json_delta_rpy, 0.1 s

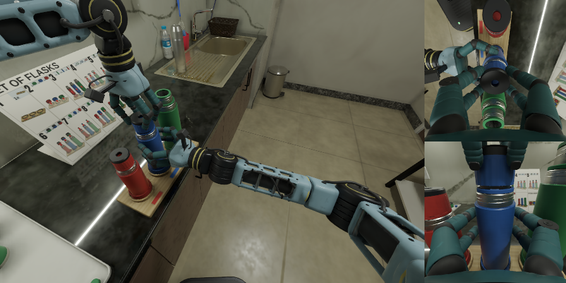R 475 164 996, 42 91 0, 91 -42 0, 54, tips 19 -35 130, 19 35 131, -19 35 131, -19 -35 131. L 477 170 1086, 0 0 -100, 39 92 0, 32, tips 19 24 131, 19 -25 131, -19 -26 131, -19 25 131. Base. Camera 133 -2 1368, 68 -2 -74, -3 -100 0

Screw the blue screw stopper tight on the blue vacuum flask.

{"right": {"grip": 0.36}, "left": {"position": {"x": 0.8, "y": 0.1, "z": -0.3}, "rotation": {"roll": 0.0, "pitch": 0.1, "yaw": -12.4}, "grip": 0.15, "thumb": {"thumb_x": 0.7, "thumb_y": -1.6, "thumb_z": -1.1}, "index": {"index_x": 0.0, "index_y": 0.1, "index_z": -1.1}, "middle": {"middle_x": 0.0, "middle_y": 1.0, "middle_z": -1.1}}}
